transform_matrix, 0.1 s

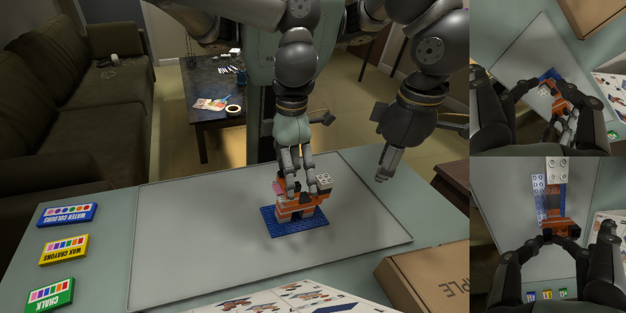R 531 -74 171, 8 2 -100, 97 21 8, 9, tips 0 -13 144, 23 88 141, 0 13 146, -23 79 144. L 598 99 227, -6 5 -100, 84 -54 -8, 27, tips 0 23 144, 23 -99 132, 0 -21 146, -23 -102 129. Base. Camera 937 -195 560, -76 1 -65, 4 100 -3
right matrix: -0.213 0.974 0.078 0.531 0.977 0.212 0.021 -0.074 0.004 0.080 -0.997 0.171; gripper: 0.009; thumb: 0.000 -0.013 0.144; index: 0.023 0.088 0.141; middle: 0.000 0.013 0.146; ring: -0.023 0.079 0.144
left matrix: 0.540 0.839 -0.064 0.598 0.842 -0.538 0.048 0.099 0.006 -0.080 -0.997 0.227; gripper: 0.027; thumb: 0.000 0.023 0.144; index: 0.023 -0.099 0.132; middle: 0.000 -0.021 0.146; ring: -0.023 -0.102 0.129
base: 0.000 0.000 0.000

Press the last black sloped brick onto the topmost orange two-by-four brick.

right matrix: -0.214 0.974 0.078 0.531 0.977 0.213 0.021 -0.074 0.004 0.081 -0.997 0.167; gripper: 0.000; thumb: 0.000 0.010 0.131; index: 0.023 0.089 0.140; middle: 0.000 -0.024 0.123; ring: -0.023 0.078 0.145
left matrix: 0.540 0.839 -0.064 0.598 0.842 -0.538 0.048 0.099 0.006 -0.079 -0.997 0.227; index: 0.023 -0.103 0.128; middle: 0.000 -0.022 0.146
